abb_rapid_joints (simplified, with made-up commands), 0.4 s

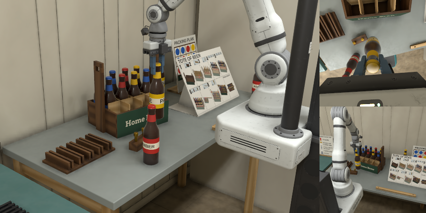R joints -13 18 116 0 47 21, 501 101 308, -1 0 -100, -14 -99 0, 31. Torso joints 602. Base. Camera -482 1273 733, 59 -72 -35, -77 -64 2
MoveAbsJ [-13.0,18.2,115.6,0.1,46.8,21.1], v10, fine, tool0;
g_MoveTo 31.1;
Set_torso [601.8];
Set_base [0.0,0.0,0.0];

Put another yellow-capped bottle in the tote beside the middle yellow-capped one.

MoveAbsJ [-6.0,22.6,100.4,0.1,56.9,14.2], v300, fine, tool0;
g_MoveTo 0.4;
